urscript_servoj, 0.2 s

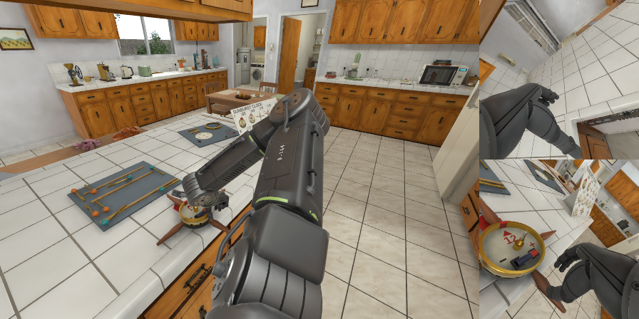R joints 24 115 -60 126 57 -72 134, 264 -555 78, 1 1 -100, -15 -99 -1, 33, tips 12 17 104, 20 62 105, 5 63 105, -8 34 55, -18 33 50. L joints -17 136 38 119 102 -57 59, 471 199 343, 0 0 -100, -100 0 0, 81, tips 13 10 103, 18 -89 104, 3 -90 105, -11 -90 102, -24 -88 86. Torso joints 796. Base. Head -77 30. Camera 72 -90 572, 19 -84 -50, -98 -22 0
servoj([0.4209, 2.0127, -1.0390, 2.2007, 0.9897, -1.2501, 2.3379]) # right
rq_move(149) # right
set_thumb([0.012, 0.017, 0.104]) # right
set_index([0.020, 0.062, 0.105]) # right
set_middle([0.005, 0.063, 0.105]) # right
set_ring([-0.008, 0.034, 0.055]) # right
set_little([-0.018, 0.033, 0.050]) # right
servoj([-0.2962, 2.3704, 0.6573, 2.0751, 1.7890, -0.9948, 1.0347]) # left
rq_move(0) # left
set_thumb([0.013, 0.010, 0.103]) # left
set_index([0.018, -0.089, 0.104]) # left
set_middle([0.003, -0.090, 0.105]) # left
set_ring([-0.011, -0.090, 0.102]) # left
set_little([-0.024, -0.088, 0.086]) # left
set_torso([0.796])
set_base([0.000, 0.000, 0.0000])
set_head([-1.3474, 0.5219])

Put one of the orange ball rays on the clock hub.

servoj([0.4272, 2.0326, -1.0445, 2.1559, 1.0142, -1.2125, 2.2835]) # right
set_index([0.020, 0.063, 0.105]) # right
set_base([0.000, 0.000, 0.0002])
set_head([-1.3456, 0.5222])
